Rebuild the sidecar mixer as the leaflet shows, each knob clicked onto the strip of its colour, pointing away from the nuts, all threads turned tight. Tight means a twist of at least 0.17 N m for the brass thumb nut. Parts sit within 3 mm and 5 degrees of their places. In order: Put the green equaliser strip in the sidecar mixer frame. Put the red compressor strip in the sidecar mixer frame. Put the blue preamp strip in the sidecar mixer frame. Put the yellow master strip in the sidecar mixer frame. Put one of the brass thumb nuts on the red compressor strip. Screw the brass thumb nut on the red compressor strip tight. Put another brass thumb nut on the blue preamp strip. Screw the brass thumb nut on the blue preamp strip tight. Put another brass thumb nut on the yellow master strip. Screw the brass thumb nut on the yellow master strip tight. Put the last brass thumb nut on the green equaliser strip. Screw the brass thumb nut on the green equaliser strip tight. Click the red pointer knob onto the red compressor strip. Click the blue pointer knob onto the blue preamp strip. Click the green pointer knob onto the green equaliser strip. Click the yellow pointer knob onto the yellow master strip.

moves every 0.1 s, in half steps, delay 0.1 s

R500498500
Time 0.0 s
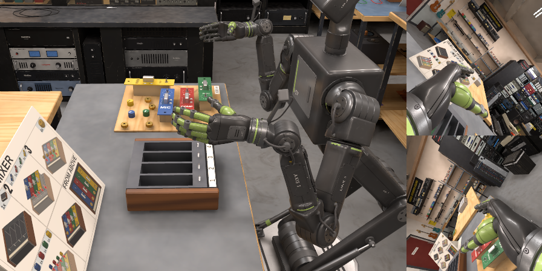C533 R515629632446493416416510553096t515488623i521606624m504606625r487607622l472604602e577701633 L498614465427491568567514573096t515512623i521394624m504394625r487393622l472396602e579694447

R500494500 L500494500
R500484500e500484500 L500484500e500484500
R499470499e502470496 L500470497e503470500
R500456497e500458500 L500456497e500458500
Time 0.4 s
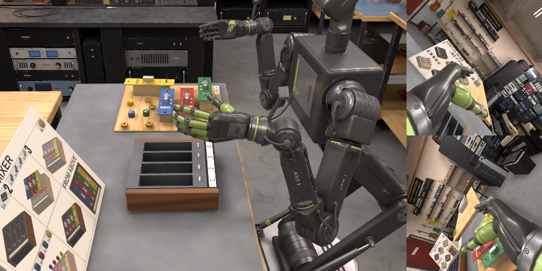C533 R515627632446493416416510553096t515488623i521606624m504606625r487607622l472604602e577699633 L498612465427491568567513573096t515512623i521394624m504394625r487393622l472396602e578692446

R501448499e497452508 L500448500e492452497
R500448500e497454508 L500448500e493452495
R500456500e499458501 L500456500e499458499
R500458500e500460500 L501458499e500460500
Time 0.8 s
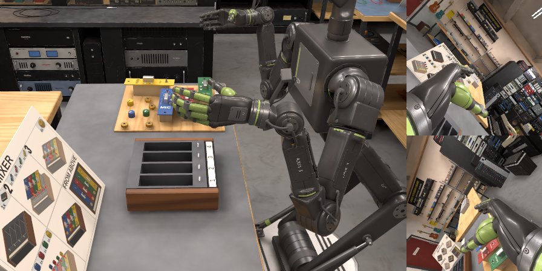C533 R515616632446493416416510553096t515488623i521606624m504606625r487607622l472604602e577689634 L498601465427491568567514573096t515512623i521394624m504394625r487393622l472396602e577682446

R501458499e500460500 L501458499e500460500
R501460499e501460499 L501460499e503460500
R501458499e500460500 L500460500e501460501
R500458500e500460500 L500458500e500460500
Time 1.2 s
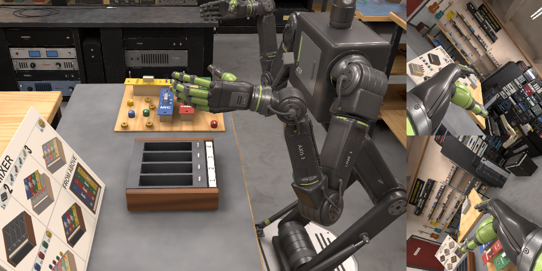C533 R515607632446493416416510553096t515488623i521606624m504606625r487607622l472604602e577680634 L498592465427491568567513573096t515512623i521394624m504394625r487393622l472396602e577673446

R500460500e501460499 L501460499e501460501
R501468499e503464492 L501468499e508466506
R501480499e504476486 L501480499e512478508
hold
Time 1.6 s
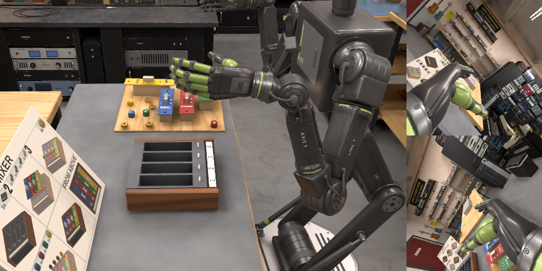C533 R515600632446493416416510553096t515488623i521606624m504606625r487607622l472604602e577672634 L498585465427491568567514573096t515512623i521394624m504394625r487393622l472396602e578665446

hold
hold
hold
hold
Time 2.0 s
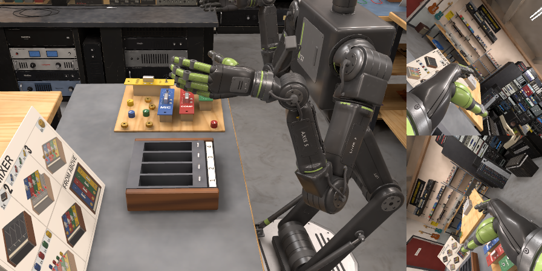C533 R515600632446493416416510553096t515488623i521606624m504606625r487607622l472604602e578671632 L498584465427491568567514573096t515512623i521394624m504394625r487393622l472396602e579664447

hold
Ri501500500r500494501l500499500
Ri502500500m501500500r500467498l502482507
Rm502500500r502438474l505451500
Rm502500500r502445453l507438474
Ri501500500r503470452l505457455
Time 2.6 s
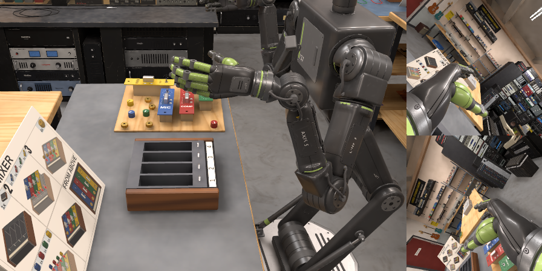C533 R515600632446493416416510553096t515488623i523605624m505606625r487555608l474568608e577671632 L498584465427491568567513573096t515512623i521394624m504394625r487393622l472396602e579664447

Rl503485459
Rl500500480
hold
R500496494507498499500t500510501i500486501m500489500r500501496l500500498
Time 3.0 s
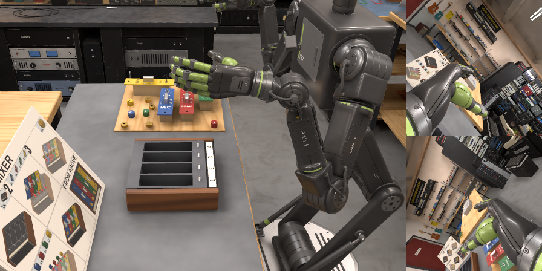C533 R515600632446493416416510553096t515488623i524605624m506606625r490539570l478539562e577671632 L498584465427491568567514573096t515512623i521394624m504394625r487393622l472396602e579664447

R494494484524496497500t500512501i500485501m500488500
R489492473543492494500t500513501i500487500m500488500
R483490464554488491500t500512500i500489500m500488500
R482490459560484489500t500513500i500488500m500488500
